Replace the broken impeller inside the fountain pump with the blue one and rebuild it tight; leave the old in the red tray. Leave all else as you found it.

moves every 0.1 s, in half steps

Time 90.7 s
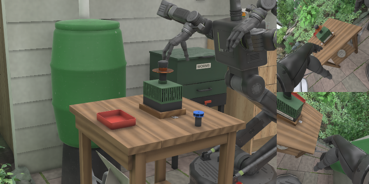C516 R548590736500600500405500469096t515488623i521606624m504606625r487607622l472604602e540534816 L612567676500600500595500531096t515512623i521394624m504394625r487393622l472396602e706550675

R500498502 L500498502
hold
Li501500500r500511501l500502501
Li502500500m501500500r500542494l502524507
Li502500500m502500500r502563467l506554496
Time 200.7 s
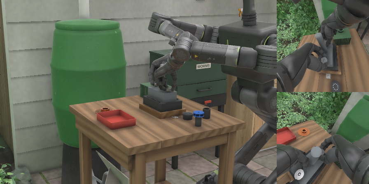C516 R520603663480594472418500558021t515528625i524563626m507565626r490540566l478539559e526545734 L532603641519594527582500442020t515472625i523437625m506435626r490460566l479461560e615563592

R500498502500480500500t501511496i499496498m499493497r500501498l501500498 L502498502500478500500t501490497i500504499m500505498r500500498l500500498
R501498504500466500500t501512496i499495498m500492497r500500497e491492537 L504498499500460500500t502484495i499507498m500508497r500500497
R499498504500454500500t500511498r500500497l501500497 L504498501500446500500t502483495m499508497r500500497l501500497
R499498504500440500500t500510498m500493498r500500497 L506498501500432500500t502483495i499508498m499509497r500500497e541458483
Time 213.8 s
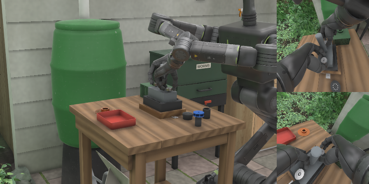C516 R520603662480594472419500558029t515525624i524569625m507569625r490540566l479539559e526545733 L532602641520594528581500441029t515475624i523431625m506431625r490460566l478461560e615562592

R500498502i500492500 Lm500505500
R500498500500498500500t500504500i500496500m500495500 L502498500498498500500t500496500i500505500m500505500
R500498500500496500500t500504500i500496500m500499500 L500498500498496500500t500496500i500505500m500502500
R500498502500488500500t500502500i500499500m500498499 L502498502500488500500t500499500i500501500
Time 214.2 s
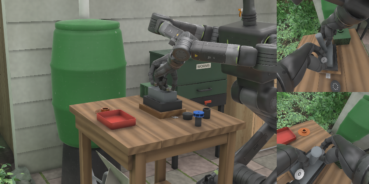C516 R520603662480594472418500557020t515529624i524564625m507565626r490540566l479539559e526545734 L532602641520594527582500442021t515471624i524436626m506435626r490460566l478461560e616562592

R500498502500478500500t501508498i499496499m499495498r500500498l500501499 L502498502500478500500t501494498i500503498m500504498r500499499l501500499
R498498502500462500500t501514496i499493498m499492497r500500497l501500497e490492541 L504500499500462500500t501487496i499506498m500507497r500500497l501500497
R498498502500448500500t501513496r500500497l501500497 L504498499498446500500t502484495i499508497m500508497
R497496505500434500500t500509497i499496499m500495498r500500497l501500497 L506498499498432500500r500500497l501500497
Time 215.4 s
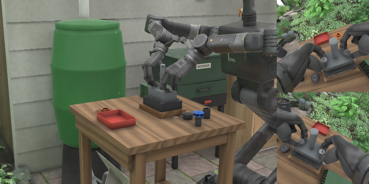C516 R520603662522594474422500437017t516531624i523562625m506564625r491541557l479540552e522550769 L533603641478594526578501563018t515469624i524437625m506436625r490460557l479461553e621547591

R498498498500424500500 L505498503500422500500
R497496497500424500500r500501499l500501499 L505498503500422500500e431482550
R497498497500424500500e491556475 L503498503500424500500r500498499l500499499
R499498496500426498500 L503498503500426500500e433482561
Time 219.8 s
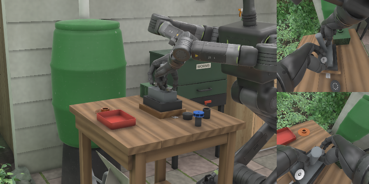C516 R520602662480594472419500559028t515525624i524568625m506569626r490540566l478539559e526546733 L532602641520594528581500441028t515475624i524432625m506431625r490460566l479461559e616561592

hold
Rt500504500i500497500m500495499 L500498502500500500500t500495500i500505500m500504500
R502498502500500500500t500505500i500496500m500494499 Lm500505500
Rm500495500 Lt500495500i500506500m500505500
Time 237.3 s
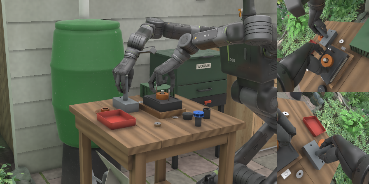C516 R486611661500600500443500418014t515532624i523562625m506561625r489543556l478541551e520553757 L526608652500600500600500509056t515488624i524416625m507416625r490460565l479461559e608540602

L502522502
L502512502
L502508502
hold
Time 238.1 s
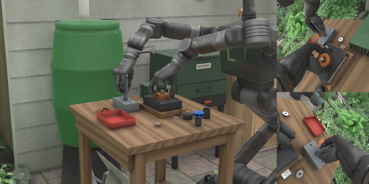C516 R486611661500600500443500418014t515532624i523562625m506561625r489543556l478541551e520553757 L526612652500600499600500509063t515492625i524414626m507415625r490460566l478461560e607542602

Rt501514496i499492498m500494498 Lt500498500i500502500m500503500
Rt500505499i500497499m500498499 Lt500496500i500504500m500505500
Rt500499500i500501500m500501500 Li500504500m500505500
Rt500499500m500501500 Lt500496500i500505500m500505500
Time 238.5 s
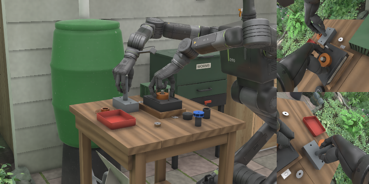C516 R486610661500600500443500418017t515531624i524563625m506562625r489543556l478541551e520553757 L526612652500600499600500509055t515489625i524418626m507419625r490460566l478461560e607542602

Rt500499500i499502500m500502500 Lt500496500i500505500m500505500
Rt500498500i500502500m500502500 Lt500496500i500505500m500505500
Rt500494500i500506500m500506500r500499501l500499501 Lt500501500i500505500m500501500
Rt500493500i500506500m500506500r500500503 Lt500497499i500502499m500502499l500500499
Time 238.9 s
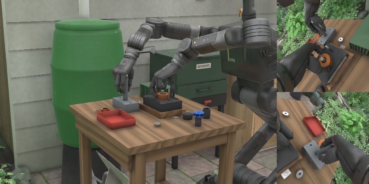C516 R486611661500600500443500418026t515527624i523567625m506567625r490542557l478541551e520553757 L526612652500600499600500509050t515488625i524423626m507423626r490460566l478461560e607542602

Rt500495500r500498506l500499504 Lt501488498i499504499m500505498r500500498l501500498
Rm500502500r500499503 Lt501479497i499507499m500509498r500500497l501500497
Rr501497504l501499506 Lt501479497i499509499r500500497
R502492502r501498503 Lt501479497i499511499m499511498r500500497l501500497
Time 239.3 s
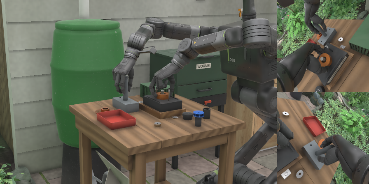C516 R486611661500600500443500418032t515523624i523570625m506570625r490540562l478539557e520553757 L526612652500600499600500509047t515485624i524423625m507423625r490460563l479461557e607542602

R502482502r500499503l501499504 L502496500i499512498m499512497r500500497
R502466500 L502492500r500500497l500500498
R502454500r500501501 L502486502m500511497r500500497l500500498
R502444500r500501501 L502472502
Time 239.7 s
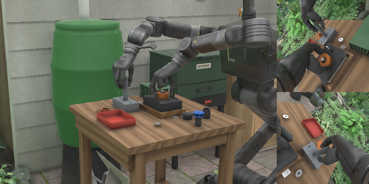C516 R486604661500600500443500418032t515523624i523570625m506570625r490540565l479539559e521551757 L526611652500600499600500509047t515486624i524424625m506424625r490460559l479461554e607541602

R502438502r500501501 L502456502r500499497l500499498e509474502
R502436502e502490498 L502438500e513466503
R502438500e505474493 L503430495e515466501
R504446499e507470494 L504426481r499499499l500499499e523470495
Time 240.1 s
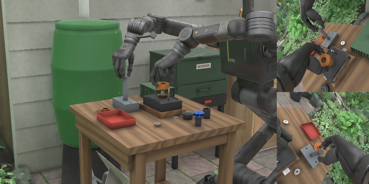C516 R486592661500600500443500418032t515523624i523570625m506570625r490540566l479539560e521547757 L526599651500600499600500509047t515486624i524424625m506424625r490459557l479460552e609536602

R510452498e507472494 L508432460e535478484
R523468495e503484497 L514456430e548496467
R537480492e504486499 L518486404r500499499l500499499e558516455
R553492489e504488499 L518520394e554528456
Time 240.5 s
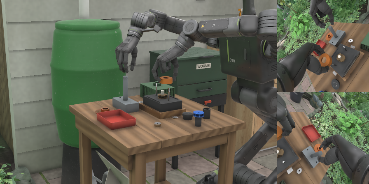C516 R491587660500600500443500418032t515523624i523570625m506570625r490540566l479539560e523542757 L529593637500600499600500509047t515486624i524424625m506424625r490458556l478458551e618534597

R565500486e504488499 L517546398
R572510485e503492497 L516572413500500500500
R576518484e504492489 L514586430
R588528481e503494485 L508596453e509530486
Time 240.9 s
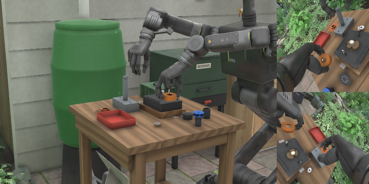C516 R505589657500600500442500418032t515523624i523570625m506570625r490540566l479539560e523540756 L531607620500600500600500509047t515486624i524424625m506424625r490458556l478458551e626542590

R600536479e502496479 L506598472e497550488
R604548480e502502471 L504586489
R592556482e501506467 L503568495
R565562488 L500546500
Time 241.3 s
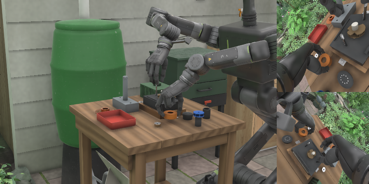C516 R522598653500600500443500418032t515523624i523570625m506570625r490540566l479539560e524540751 L532622617500600500600500509047t515486624i524424625m506424625r490458556l478458551e625551588

R534558495 L500528502
R512546499 L501516504
R504532501 L501508504
R500516502 L500502502
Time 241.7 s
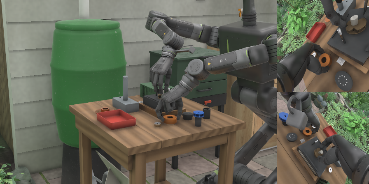C516 R526608652500600500442500418032t515523624i523570625m506570625r490540566l479539560e523544748 L532627617500600500600500509047t515486624i524424625m506424625r490458556l478458551e624553588

R500508502
R500502502
hold
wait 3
L501498504
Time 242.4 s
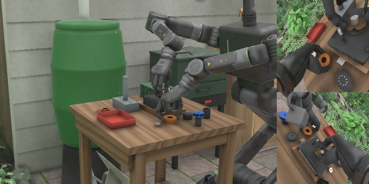C516 R526609652500600500443500418032t515523624i523570625m506570625r490540566l479539560e523545748 L532627617500600500600500509047t515486624i524424625m506424625r490458556l478458551e624554588

hold
hold
hold
Rt500503500i501497500m500498500 Lt500484498i499508499m500508498r500499500
Rt500506500i501495500m500496500 Lt500495500i500503500m500503500r500499500
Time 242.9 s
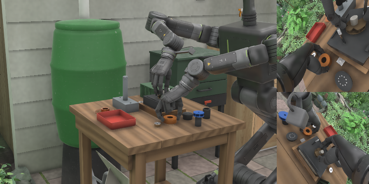C516 R526609652500600500443500418029t515525624i524569625m506569625r490540566l479539560e523545748 L532627617500600500600500509047t515486624i524424625m506424625r490457556l478458551e624554588

Ri500495500m500496500 Lt500501500i500499500m500499500r500501500
Rt500505500i500495500m500496500 Lt500501500i500499500m500499500r500501500
Rt500504500i500495500m500496500 Lt500501500i500498500m500498500
Rt500504500i500495500m500496500 Lt500502500i500498500m500498500
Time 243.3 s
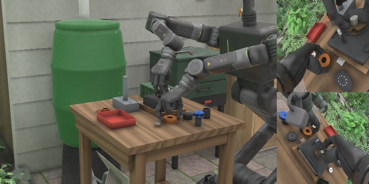C516 R526609652500600500443500418017t515531624i524562626m506563625r490540566l479539560e523545748 L532627617500600500600500509052t515488625i524421625m506422626r490458556l478458551e624554588

Rt500505500i500494500m500496500 Lt500505500i500494500m500494500r500500501l500501501
Rt500505500i500494500m500496500 Lt500505500i500493500m500492500r500502503
Rt500505500i500494500m500496500 Lr500501506l501502505
Rt500500499m500496500 Lt500501500r500501504l501501503
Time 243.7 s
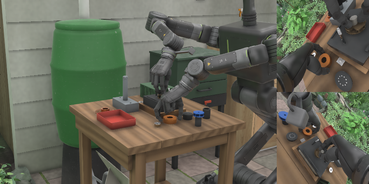C516 R526609652500600500443500418008t515535625i524557626m506559625r490540566l479539560e523545748 L532627617500600500600500509063t515493625i524415625m506415626r490460559l478460553e624554588

Rt500500499i499500499m500498500 Li500499500l501501505
Rt501509497i499496498m500498499l500500499 Lr500500502l500501504
Rt502518494i498493497m500496497r500500497l501500498 Lr500500502l500501504
Rt502522492i498489496m499493496l501500497 Lr500500502l500500502
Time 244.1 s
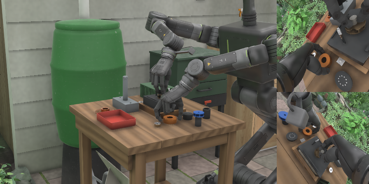C516 R526609652500600500443500418005t515537624i524556625m506558625r490540564l479539558e523545748 L532627617500600500600500509064t515493625i524414625m506414625r490460563l478461559e624554588

Rt502520493m499492496r500500497 L500496502r500500502
Rm500491496r500500497l501500497 L500490502r500500502
Rr500500497 L500484502r500500502
R501494504t502517494r500500497l500500498 L502472502
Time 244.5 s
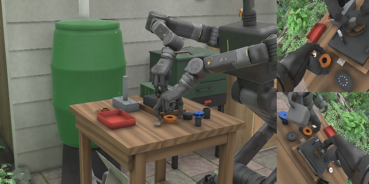C516 R526609652500600500443500418003t515538624i525554625m507559625r490540560l480539555e523545748 L532626617500600500600500509064t515493625i524414625m506414625r490460566l478461559e624553588

R501488504m499490495r500500497l500500498 L502462502
R502470502 L501448504
R502454502t502518493r500501498l500501498 L501440506
R500440502e508470507 L500434508e505466505
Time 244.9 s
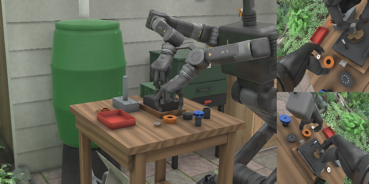C516 R526603652500600500443500418003t515538624i524554625m506558625r491541558l479539552e523543749 L532616618500600500600500509064t515493625i524414625m506414625r490460566l478461559e626549588

R500434502e509466506 L501432512e502464508
R500426502r499501499l500501499e512462508 L498434521e496464511
R499422506 L496438531
R489420527 L495446544
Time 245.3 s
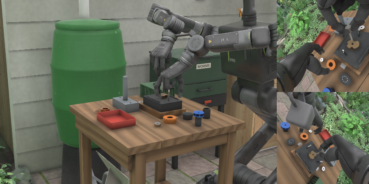C516 R526589653500600500443500418003t515538624i524554625m506558625r490542557l478541551e525535750 L531603622500600500600500509064t515493625i524414625m506414625r490460566l478461559e626542590

R480424549r500501499l500501499 L493456553
R466438579 L491470561
R460456599e503500600 L490480570
R454474610e505512611 L490496578
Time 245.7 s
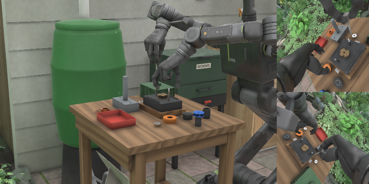C516 R519578668500600500443500418003t515538624i524554625m506558625r490542556l478541551e526533765 L529598634500600500600500509064t515493625i524414625m506414625r490460566l478461559e621538594

R454486610e509522609 L490508586
R453498608e513528601 L490526586
R456506601500498500500 L489540582
R465516585 L493550555e456516526
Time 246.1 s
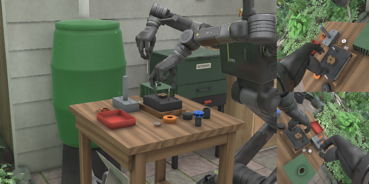C516 R510578689500600499443499418003t515538624i524554625m506558625r490542556l478541551e529538785 L527604650500600499600500509064t515493625i524414625m506414625r490460566l478461559e611538600

R475522563 L498548529e472518514
R485524536 L501538506e488516503
R495520515 L504526499
R501514504 L502514498
